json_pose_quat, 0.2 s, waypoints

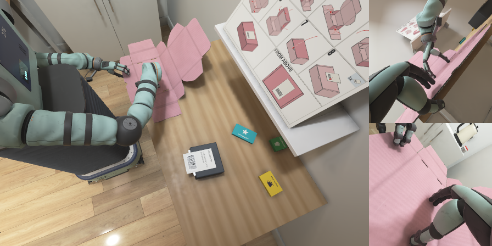R 497 32 754, 14 -1 -99, 18 98 1, 71, tips 12 -3 104, 18 81 105, 3 81 105. L 348 121 747, 59 -27 -76, -69 32 -65, 34, tips 13 -16 104, 18 -63 105, 3 -63 105. Base. Camera 418 -537 1506, 15 36 -92, 93 -36 1
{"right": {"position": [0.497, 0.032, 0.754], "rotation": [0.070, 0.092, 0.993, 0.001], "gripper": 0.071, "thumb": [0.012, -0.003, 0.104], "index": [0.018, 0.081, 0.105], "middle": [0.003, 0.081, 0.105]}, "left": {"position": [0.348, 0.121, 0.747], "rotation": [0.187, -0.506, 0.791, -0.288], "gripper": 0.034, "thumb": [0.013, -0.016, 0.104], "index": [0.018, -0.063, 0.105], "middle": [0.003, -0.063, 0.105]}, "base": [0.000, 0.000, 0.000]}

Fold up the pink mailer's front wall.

{"right": {"position": [0.496, 0.030, 0.744], "rotation": [0.069, 0.091, 0.993, 0.004], "gripper": 0.056, "thumb": [0.016, 0.002, 0.105], "index": [0.019, 0.080, 0.106]}, "left": {"position": [0.367, 0.121, 0.788], "rotation": [0.160, -0.522, 0.785, -0.293], "gripper": 0.025}, "base": [0.000, 0.001, 0.000]}
